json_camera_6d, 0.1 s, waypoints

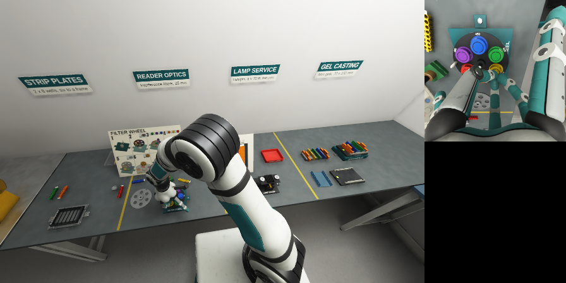R -223 310 775, -1 71 71, -71 49 -50, 1, tips 0 -6 143, 108 -35 134, 7 7 144, -7 7 144, -111 -36 131. Base. Head -8 45. Camera 1686, 0 -71 -71
{"arm": {"position": [-0.223, 0.310, 0.775], "rotation": [0.701, 0.507, -0.501, -0.713, 0.493, -0.499], "gripper": 0.001, "thumb": [0.000, -0.006, 0.143], "index": [0.108, -0.035, 0.134], "middle": [0.007, 0.007, 0.144], "ring": [-0.007, 0.007, 0.144], "little": [-0.111, -0.036, 0.131]}, "base": [0.000, 0.000, 0.000], "head": [-0.141, 0.785]}

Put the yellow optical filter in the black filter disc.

{"arm": {"position": [-0.225, 0.316, 0.777], "rotation": [0.701, 0.503, -0.505, -0.713, 0.488, -0.503], "gripper": 0.000, "thumb": [0.000, -0.012, 0.147], "index": [0.110, -0.036, 0.132], "middle": [0.007, 0.010, 0.146], "ring": [-0.007, 0.010, 0.146], "little": [-0.113, -0.036, 0.129]}, "base": [0.000, 0.000, 0.000], "head": [-0.147, 0.786]}
